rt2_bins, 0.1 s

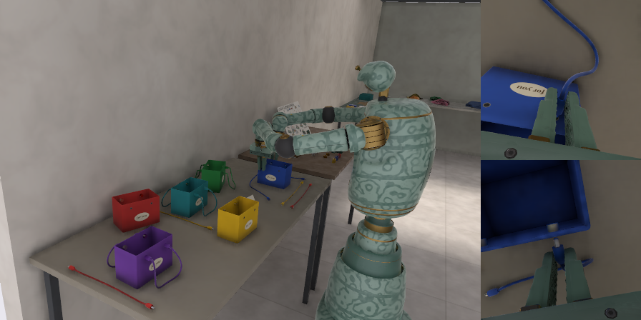R 569 -74 99, 0 16 -99, 100 0 0, 11. L 569 77 99, 0 -16 -99, 100 -1 0, 11. Base. Camera -103 1630 688, 43 -85 -31, -88 -47 6

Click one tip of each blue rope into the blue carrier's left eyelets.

0 128 128 128 128 128 128 254 128 128 128 128 128 128 255 128 128 128
